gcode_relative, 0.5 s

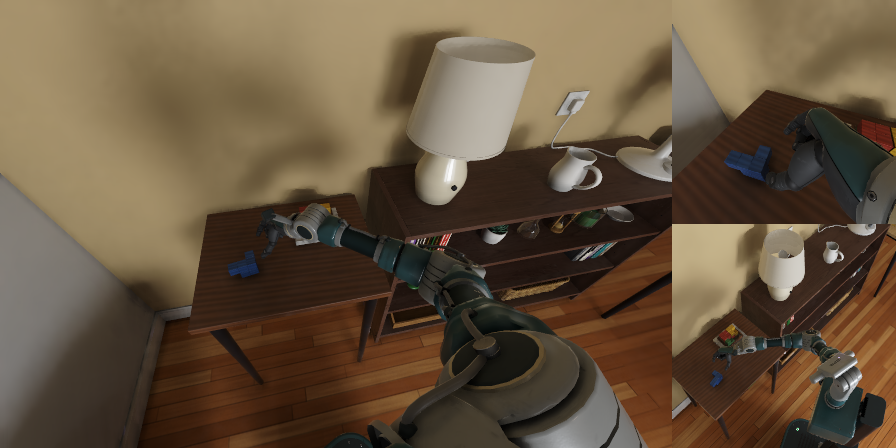R 646 -148 92, 16 60 -79, 97 -24 2, 46, tips 15 5 124, 15 88 125, 6 44 74, -10 40 66, -21 39 59. Base. Head -34 47. Camera 119 -49 700, 56 -38 -73, -56 -83 0

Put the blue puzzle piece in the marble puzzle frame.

G91 G1 X-2.1 Y12.6 Z-6.4 A0.0 B-0.1 C0.5 S45.5
